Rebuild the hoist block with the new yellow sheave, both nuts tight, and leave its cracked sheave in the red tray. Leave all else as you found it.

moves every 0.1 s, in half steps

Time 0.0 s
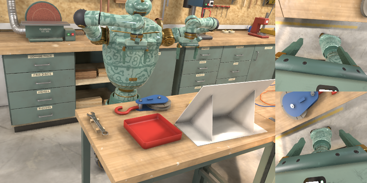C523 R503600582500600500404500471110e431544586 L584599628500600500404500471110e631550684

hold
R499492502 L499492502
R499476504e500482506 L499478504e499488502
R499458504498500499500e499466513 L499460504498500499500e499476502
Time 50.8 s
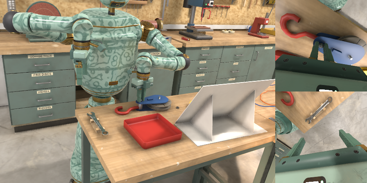C523 R448595494500600500503500400110e378543510 L515640548501600499569500572016e571595593

L498498499499384502500
L498498499499384502500e509474493
L498498499500384500500
L498498499500386500500
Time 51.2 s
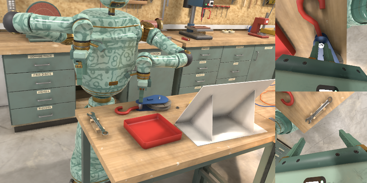C523 R449595494500600500503500400110e378544510 L515639548501600500491500600016e573589591

L498498499499386502500e504476495
L498498499499384502500
L498498499499384502500
L498498499500384500500
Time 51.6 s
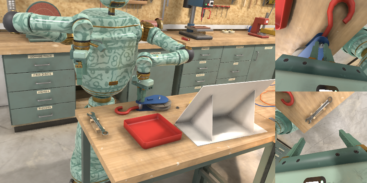C523 R448595494500600500503500400110e378544510 L515639548501600500420501560016e574583590

L499498497500384500500e502478494
L499498497499384502500
L499498497497384501500
L499498497498384499500
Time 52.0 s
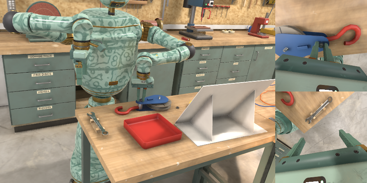C523 R448595494500600500503500400110e378544510 L515639548501600499402501479016e575577589

L499498497500384500500
L499498497500384500500e500478496
L499498497500410500500
L499498497498456499500
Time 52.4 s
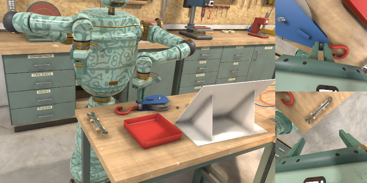C523 R448595494500600500503500400110e378543510 L515639548501600500440501420016e574572587

L499498497498488499500
hold
hold
L499498497499502502513
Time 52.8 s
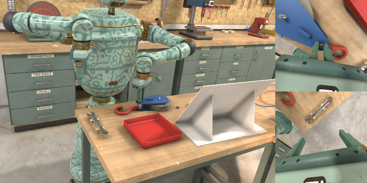C523 R448595494500600500503500400110e378543510 L515639548501600500441500419019e574572587

hold
L499500502
hold
L499500502498526499500
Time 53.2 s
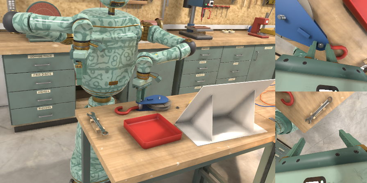C523 R448595494500600500503500400110e378543510 L515639548500600500441500419029e575572588

L500498500498572499500
L500498500501606498500
L499500502501618498500e499530504
L500500500500620500500
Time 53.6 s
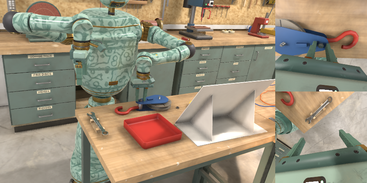C523 R448595494500600500503500400110e378543510 L515639548501600499401500483029e575576588

L501500503500620500500
L500500500501620498500
L499500502499618497500e496530505
L500500500500618500500
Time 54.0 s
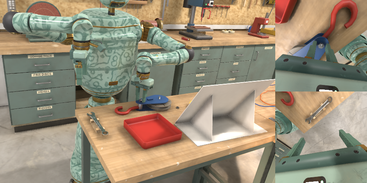C523 R448595494500600500503500400110e378544510 L515639547501600499417501556029e574582590

L500500500500620500500
L500500500501620498500e493528506
L499498502499620497500
L499498502498618499500
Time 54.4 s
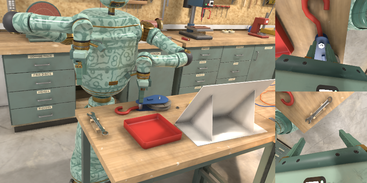C523 R448595494500600500503500400110e378543510 L515639548501600499501501600029e573588591

L499500502500618500500e493532508
L500500500501620498500
L500500500501620498500
L500500500500618500500e489532506
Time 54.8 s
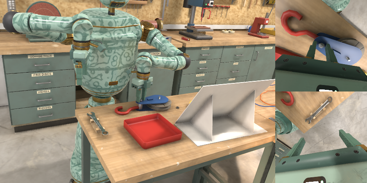C523 R448595494500600500503500400110e378544510 L515639547501600500577499563029e572593592

L499500502500618500500
L500500500498620499500
L500498500498620499500e486532509
L499500502501618498500
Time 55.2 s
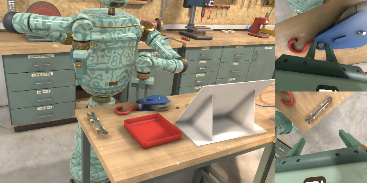C523 R448595494500600500503500400110e378544510 L515639547500600499598500482029e569600594

L499500502501618498500e482532508
L500500500500620500500e489520506
L500500500500620500500
L502500501501592498500e497506501
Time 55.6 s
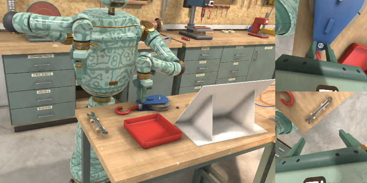C523 R448595494500600500503500400110e378543510 L515639547500600500551499414029e566605595

L499500502500546500500
hold
hold
hold
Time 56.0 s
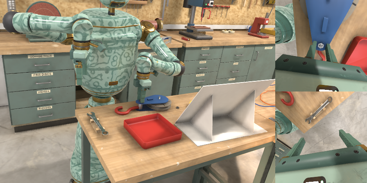C523 R448595494500600500503500400110e378544510 L515639548500600499540499408029e566606595

L500498500500500500471
hold
hold
hold
L500498500498474499500
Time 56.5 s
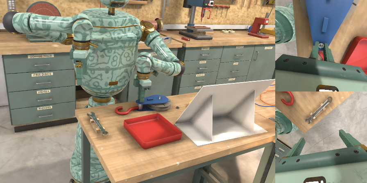C523 R448595494500600500503500400110e378544510 L515639548500600500540500408016e566606595

L500498500498428499500
L500498500500394500500
L500498500500382500500e516468491
L500498500500380500500
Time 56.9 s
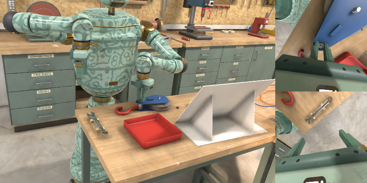C523 R448595494500600500503500400110e378544510 L515639548501600499582499443016e569600594

L500498500500382500500
L500498500500382500500e511470494
L500498500499380502500
L500498500499380502500
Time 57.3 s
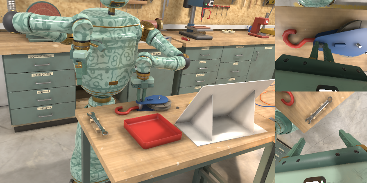C523 R448595494500600500503500400110e378543510 L515639548501600500596499527016e572593592

L500498500500382500500
L500498500500382500500e507474492
L498498499500382500500
L498498499500382500500
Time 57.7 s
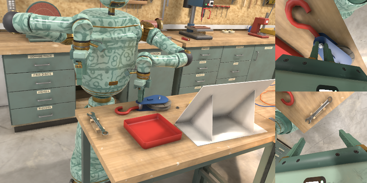C523 R448595494500600500503500400110e378544510 L515639548501600500532500595016e573587591

L497498501499382502500
L497498501499380502500e504476495
L497498501499380502500
L498498499500382500500
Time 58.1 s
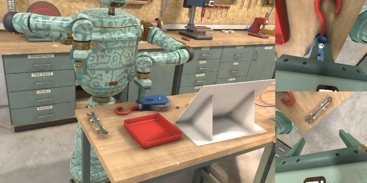C523 R449595494500600500503500400110e378544510 L515639548501600499448501585016e574581590

L498498499500382500500
L498498499499382502500e501476496
L497498501499382502500
L497498501499380502500
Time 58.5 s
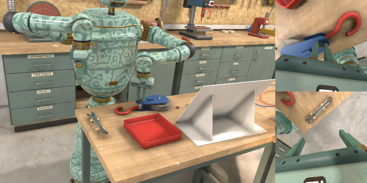C523 R448595494500600500503500400110e378543510 L515639548501600499401501516016e575575588

L497498501499380502500
L497498501499382502500e500478496
L497498501499382502500
L497498501499406502500
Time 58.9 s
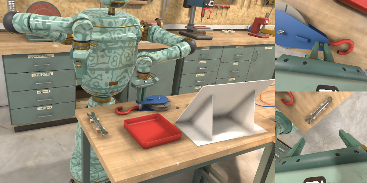C523 R449595494500600500503500400110e378544510 L515639548501600499424500434016e574569587

L497498501500452500500
hold
hold
hold
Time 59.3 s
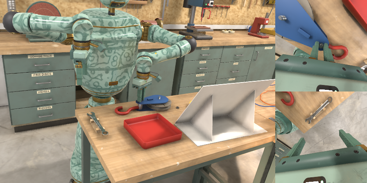C523 R449595494500600500503500400110e378544510 L515639548501600499440500420016e574568586

L497498501499502502513
hold
hold
hold
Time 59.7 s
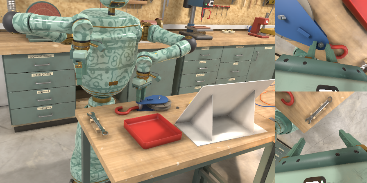C523 R448595494500600500503500400110e378544510 L515639548500600499440500420029e574568587

L502500501500526500500
L500500500501572498500
L500500500501606498500e502530505
L500500500500618500500
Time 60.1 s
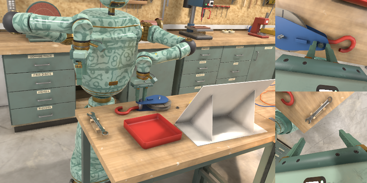C523 R448595494500600500503500400110e378544510 L515639547501600500407501464029e574571587

L502500501500620500500
L499498502498620499500
L499498502498620499500
L500500500501620498500e498532506
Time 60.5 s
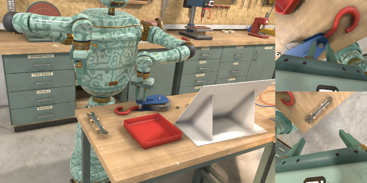C523 R448595494500600500503500400110e378544510 L515639548500600499413501549029e575576589

L500500500501620498500
L499500502501618498500
L499500502498618499500
L500500500500620500500e495532507
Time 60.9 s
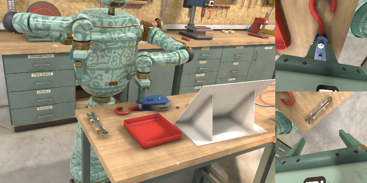C523 R448595494500600500503500400110e378544510 L515639548501600499470501595029e574582590

L500500500501620498500
L500500500501618498500
L499498502498618499500
L499498502500620500500e492532510
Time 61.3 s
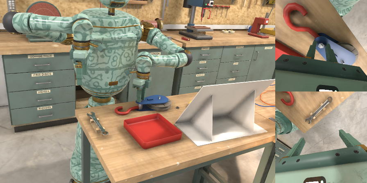C523 R448595494500600500503500400110e378544510 L515639548501600499563500578029e573588591

L500500500500620500500
L500500500500618500500
L500500500498618499500e491532507
L499500502498620499500
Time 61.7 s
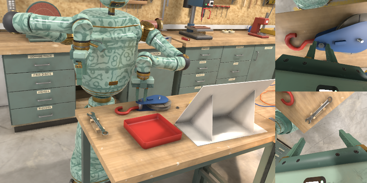C523 R448595494500600500503500400110e378544510 L515639547500600499600500502029e571595593

L499500502501620498500e486532508
L500498500501620498500
L500500500501618498500
L500500500500618500500e482534508
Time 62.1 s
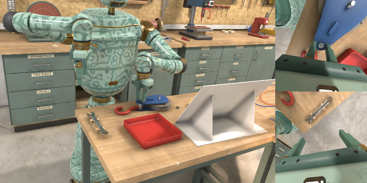C523 R448595494500600500503500400110e378543510 L515639547501600500566499425029e568601594

L500500500500594500500
L499500502500548500500
hold
hold
hold
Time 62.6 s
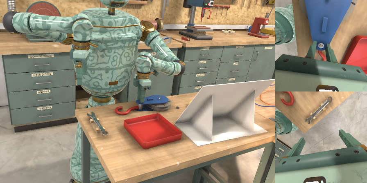C523 R448595494500600500503500400110e378543510 L515639548500600500538499408029e566605595

L500500500500498500471
hold
hold
hold
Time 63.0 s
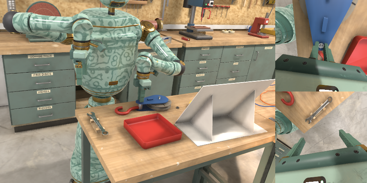C523 R448595494500600500503500400110e378543510 L515639548500600500539500408016e566605595

L500498500498474499500
L500498500498428499500
L500498500500394500500e516474493
L500498500500382500500
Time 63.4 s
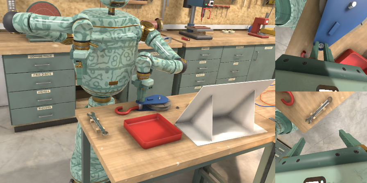C523 R448595494500600500503500400110e378543510 L515639547501600500575499434016e568601594

L499498502500380500500
L499498502499382502500e514470492
L499498502499382502500
L499498502500380500500
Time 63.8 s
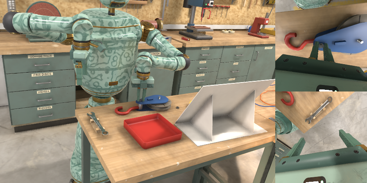C523 R448595494500600500503500400110e378544510 L515639547501600499597500525016e571595593

L499498502500380500500e509470493
L499498502500382500500
L499498502499382502500
L497498501499380502500e507474494
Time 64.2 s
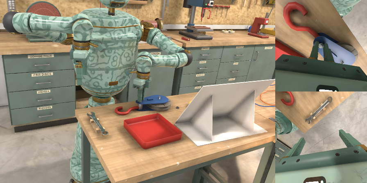C523 R448595494500600500503500400110e378544510 L515639547501600499543501590016e573588591

L497498501500380500500
L497498501500380500500
L497498501499380502500
L497498501499382502500e503476497
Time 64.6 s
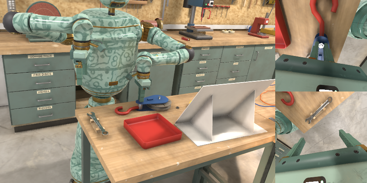C523 R449595494500600500503500400110e378544510 L515639547501600499468501595016e574582589

L497498501499382502500
L497498501499380502500
L497498501499380502500
L497498501499382502500e501476496
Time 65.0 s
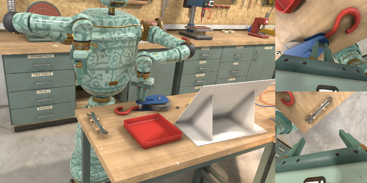C523 R448595494500600500503500400110e378544510 L515639548501600499403501526016e575576588

L497498501499382502500
L497498501499380502500
L497498501499380502500
L497498501499380502500e500478496
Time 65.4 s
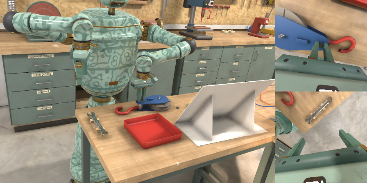C523 R448595494500600500503500400110e378543510 L515639547501600499418501443016e574570587

L497498501499406502500
L497498501499454502500
L497498501499488502500
hold
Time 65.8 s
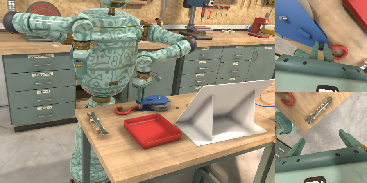C523 R449595494500600500503500400110e378544510 L515639547501600499440500420016e574567586

hold
L497498501500502500513
hold
hold
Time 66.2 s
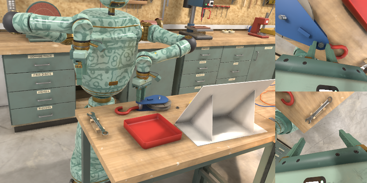C523 R448595494500600500503500400110e378544510 L515639548501600500440500420029e574567586

L500500500499500502500
L502500501499526502500
L502498501500572500500
L500498500500606500500
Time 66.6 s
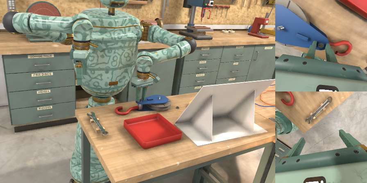C523 R448595494500600500503500400110e378544510 L515638547500600500417500444029e574569587

L499500502500618500500
L500500500498620499500e502532507
L500500500499620497500
L499500502501620498500
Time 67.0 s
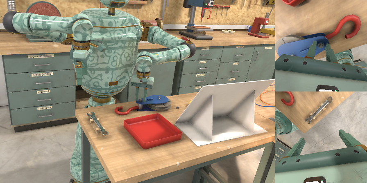C523 R448595494500600500503500400110e378544510 L515639547501600499404501528029e575575588

L499500502501620498500e498530506
L500500500500618500500
L500500500500618500500
L500500500498620499500
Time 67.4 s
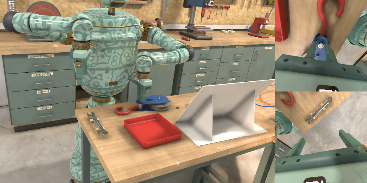C523 R448595494500600500503500400110e378544510 L515639547500600500460500591029e574581589

L500498500498620499500e497532507
L499498502501620498500
L501500503501618498500
L500500500498618499500e493530508
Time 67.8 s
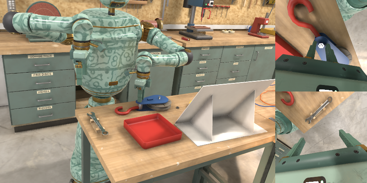C523 R448595494500600500503500400110e378544510 L515639547501600500534500594029e573586591

L500500500498620499500
L499500502501620498500
L499500502501618498500e489532506
L500500500500618500500
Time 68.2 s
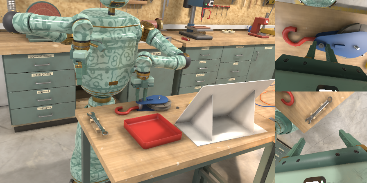C523 R448595494500600500503500400110e378544510 L515639548501600500597499524029e572593592

L500500500500620500500
L502500501500620500500e487532506
L499500502501618498500
L499500502498618499500
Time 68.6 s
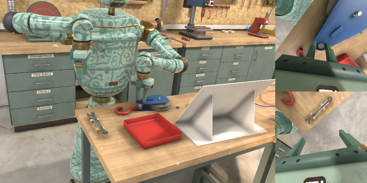C523 R448595494500600500503500400110e378544510 L515639548501600500587499450029e569600594

L500498500498620499500e481534510
L500498500501594498500
L500500500501546498500
L500500500500512500500
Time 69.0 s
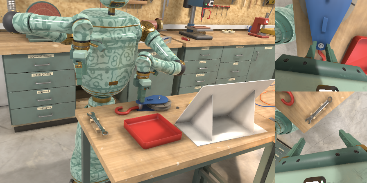C523 R448595494500600500503500400110e378544510 L515639547501600499539499408029e566604595

hold
hold
L499500502500498500471
hold
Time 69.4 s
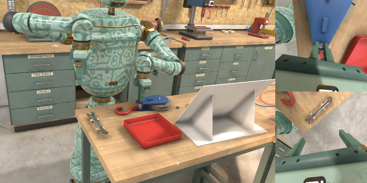C523 R448595494500600500503500400110e378544510 L515639548501600499539499408016e566604595

hold
hold
L500498500500474500500
L500498500500428500500
L500498500500394500500e515474495
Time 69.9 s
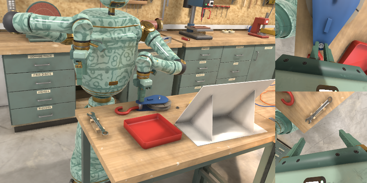C523 R448595494500600500503500400110e378544510 L515639547501600499560499420016e568602594

L500498500500384500500
L499498502500382500500
L499498502500380500500e514470492
L499498502500380500500
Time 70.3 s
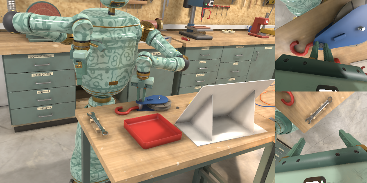C523 R448595494500600500503500400110e378544510 L515639547501600500600499494016e571596593

L499498502500382500500
L499498502499382502500
L499498502499382502500e508474495
L499498502500380500500
